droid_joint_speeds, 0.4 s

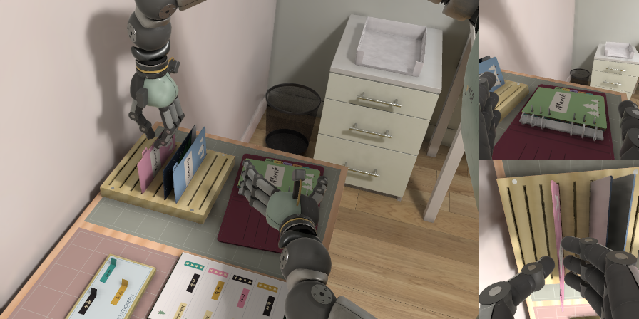R joints 102 12 -125 60 -67 26 -35, 665 -159 117, 0 -1 -100, -100 9 0, 9, tips 0 -14 145, 23 12 146, 0 12 147, -23 12 147. L joints -9 11 -17 117 -58 -10 102, 387 -97 110, 26 -95 -15, -96 -25 -8, 126, tips 0 76 145, 23 -74 147, 0 -74 147, -23 -74 147. Torso joints 736. Base. Camera 352 633 747, 13 -76 -63, -98 -21 6

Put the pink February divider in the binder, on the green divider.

[-0.05, 0.01, 0.00, 0.00, 0.04, -0.04, 0.01, 0.93, 0.000, 0.000, 0.000, 0.000, 0.000, 0.000, 0.000, 0.000, 0.000, 0.000, 0.000, 0.000, 0.00, 0.00, 0.00, 0.00, 0.00, 0.00, 0.00, 0.00, 0.000, 0.000, 0.000, 0.000, 0.000, 0.000, 0.000, 0.000, 0.000, 0.000, 0.000, 0.000, 0.000, 0.000, 0.000, 0.000]
